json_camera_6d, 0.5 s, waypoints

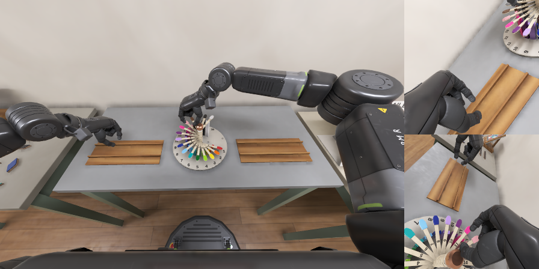R -44 -53 555, 0 64 77, -98 -16 13, 14, tips 21 32 122, 15 77 126, 6 44 74, -10 40 66, -21 39 59. L -335 22 522, 0 64 77, -34 73 -60, 9, tips 15 -30 124, 15 -64 126, 7 -43 74, -10 -40 66, -21 -39 59. Base. Head 0 49. Camera 1391, 0 -64 -77
{"right": {"position": [-0.044, -0.053, 0.555], "rotation": [-0.209, 0.753, -0.624, -0.978, -0.162, 0.132], "gripper": 0.014, "thumb": [0.021, 0.032, 0.122], "index": [0.015, 0.077, 0.126], "middle": [0.006, 0.044, 0.074], "ring": [-0.010, 0.040, 0.066], "little": [-0.021, 0.039, 0.059]}, "left": {"position": [-0.335, 0.022, 0.522], "rotation": [0.941, 0.261, -0.216, -0.339, 0.726, -0.598], "gripper": 0.009, "thumb": [0.015, -0.030, 0.124], "index": [0.015, -0.064, 0.126], "middle": [0.007, -0.043, 0.074], "ring": [-0.010, -0.040, 0.066], "little": [-0.021, -0.039, 0.059]}, "base": [0.000, 0.000, 0.000], "head": [-0.003, 0.849]}

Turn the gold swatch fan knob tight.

{"right": {"position": [-0.023, -0.039, 0.546], "rotation": [-0.206, 0.754, -0.623, -0.979, -0.158, 0.132], "gripper": 0.033, "thumb": [0.011, 0.011, 0.125], "index": [0.015, 0.077, 0.126], "middle": [0.006, 0.044, 0.074], "ring": [-0.010, 0.040, 0.065], "little": [-0.021, 0.038, 0.059]}, "left": {"position": [-0.335, 0.022, 0.522], "rotation": [0.941, 0.262, -0.216, -0.339, 0.726, -0.598], "gripper": 0.009, "thumb": [0.014, -0.030, 0.124], "index": [0.015, -0.064, 0.126], "middle": [0.007, -0.043, 0.074], "ring": [-0.010, -0.040, 0.065], "little": [-0.021, -0.039, 0.059]}, "base": [0.000, 0.000, -0.001], "head": [-0.002, 0.846]}
